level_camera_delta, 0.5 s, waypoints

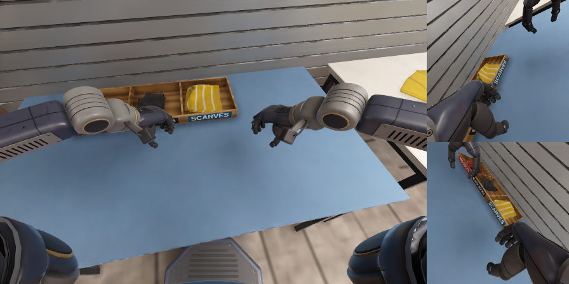R 157 447 331, 0 100 2, -61 -2 79, 48, tips 15 15 125, 21 78 125, 4 78 126, -13 79 122, -27 80 110. L -157 449 331, 0 100 2, -52 1 -85, 48, tips 15 -15 124, 21 -78 126, 4 -79 125, -13 -79 122, -27 -81 109. Base. Head 0 55. Camera 1376, 0 82 57, 100 0 0

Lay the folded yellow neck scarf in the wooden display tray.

R503500494499500500500t500500500i500500500m500500500r500500500l500500500 L499500495499500500501t500500500i500500500m500500500r500500500l500500500 B500501500
